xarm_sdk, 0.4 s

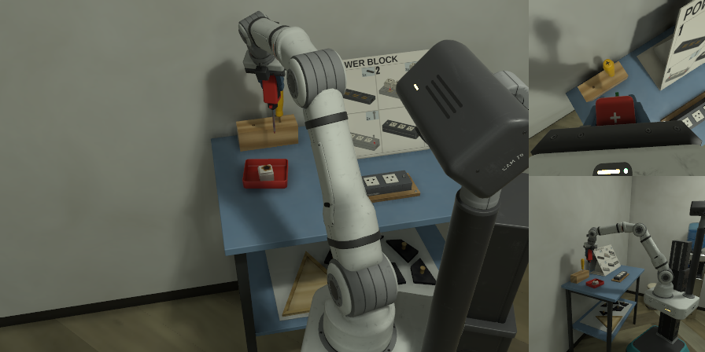R 378 -588 254, -5 -42 -91, -100 8 1, 42. Base. Camera 37 671 958, 23 -75 -62, -97 -25 -6
arm.set_servo_cartesian([377.6, -588.1, 253.7, 179.2, -24.7, -94.4])
arm.set_gripper_position(324)
base.move(0.0, 0.0, 0.0)

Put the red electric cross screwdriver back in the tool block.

arm.set_servo_cartesian([454.0, -643.5, 254.3, 179.7, -25.3, -71.0])
arm.set_gripper_position(247)
base.move(-0.1, 0.0, 0.0)
